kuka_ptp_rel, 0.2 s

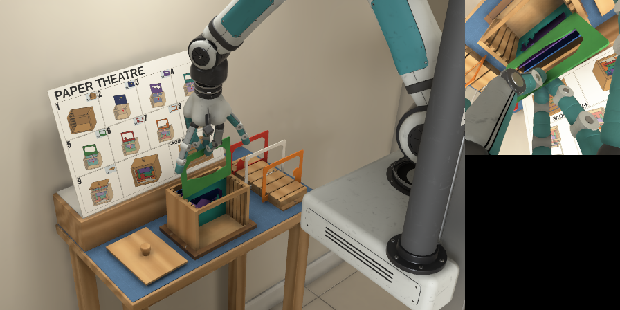R joints -20 23 115 -6 37 24, 534 158 1039, 11 -3 -99, 99 2 11, 1, tips 0 -7 147, 94 -30 143, 6 6 149, -6 7 148, -93 -31 143. Torso joints 786. Base. Camera -448 849 1757, 67 -53 -52, -61 -79 1

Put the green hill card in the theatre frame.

PTP_REL {A1 0.03, A2 0.84, A3 0.03, A4 0.62, A5 -0.98, A6 -0.35}
GRIP(0.0)
